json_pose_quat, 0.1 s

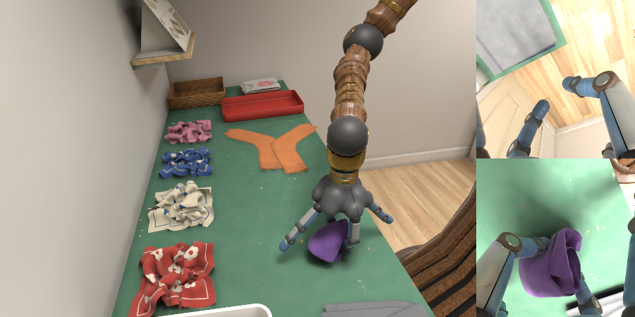R 539 96 41, 0 0 -100, -17 98 0, 25, tips 0 -22 178, 139 0 164, 0 22 178, -143 0 161. L 462 598 269, 0 0 -100, -95 -32 0, 35, tips 0 28 179, 146 0 157, 0 -27 178, -143 0 160. Base. Camera 769 649 644, -1 -85 -52, -99 7 -10
{"right": {"position": [0.539, 0.096, 0.041], "rotation": [0.002, -0.087, 0.996, 0.001], "gripper": 0.025, "thumb": [0.000, -0.022, 0.178], "index": [0.139, 0.000, 0.164], "middle": [0.000, 0.022, 0.178], "ring": [-0.143, 0.000, 0.161]}, "left": {"position": [0.462, 0.598, 0.269], "rotation": [0.001, -0.814, 0.581, -0.001], "gripper": 0.035, "thumb": [0.000, 0.028, 0.179], "index": [0.146, 0.000, 0.157], "middle": [0.000, -0.027, 0.178], "ring": [-0.143, 0.000, 0.160]}, "base": [0.000, 0.000, 0.000]}

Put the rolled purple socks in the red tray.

{"right": {"position": [0.541, 0.093, 0.052], "rotation": [0.000, -0.087, 0.996, -0.004], "gripper": 0.023, "index": [0.144, 0.000, 0.159], "middle": [0.000, 0.021, 0.178], "ring": [-0.143, 0.000, 0.159]}, "left": {"thumb": [0.000, 0.028, 0.178], "index": [0.146, 0.000, 0.158], "ring": [-0.146, 0.000, 0.157]}}
